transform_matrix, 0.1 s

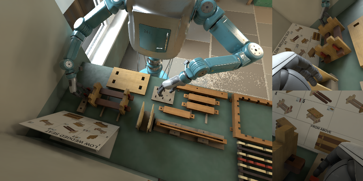R 584 -353 61, -2 47 -88, 100 6 0, 12, tips 15 27 124, 15 66 125, 6 43 74. L 459 174 193, 14 -3 -99, -55 83 -10, 43, tips 15 -18 124, 21 -75 125, 4 -75 125. Base. Camera 798 152 860, -40 -19 -90, -34 94 -5
right matrix: -0.053 0.998 -0.025 0.584 0.881 0.059 0.469 -0.353 0.470 0.003 -0.883 0.061; gripper: 0.012; thumb: 0.015 0.027 0.124; index: 0.015 0.066 0.125; middle: 0.006 0.043 0.074
left matrix: -0.826 -0.547 0.137 0.459 -0.555 0.831 -0.029 0.174 -0.098 -0.100 -0.990 0.193; gripper: 0.043; thumb: 0.015 -0.018 0.124; index: 0.021 -0.075 0.125; middle: 0.004 -0.075 0.125
base: 0.000 0.000 0.000

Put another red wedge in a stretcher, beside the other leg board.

right matrix: -0.053 0.998 -0.025 0.584 0.881 0.058 0.469 -0.353 0.470 0.003 -0.883 0.061; gripper: 0.005; thumb: 0.015 0.032 0.124; index: 0.015 0.061 0.125; middle: 0.006 0.043 0.075
